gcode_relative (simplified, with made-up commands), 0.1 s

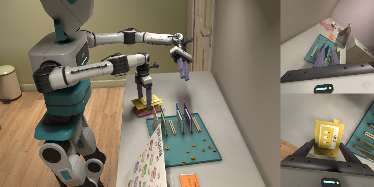R 416 134 882, 0 0 -100, 48 -88 -1, 109. L 636 95 1050, 12 -88 -46, -67 -41 61, 22. Base. Camera 592 -1345 1761, -12 87 -49, 99 10 -6

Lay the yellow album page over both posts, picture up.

T1 G91 G1 X0.0 Y0.0 Z-5.0 A0.0 B0.0 C0.0 S105.9
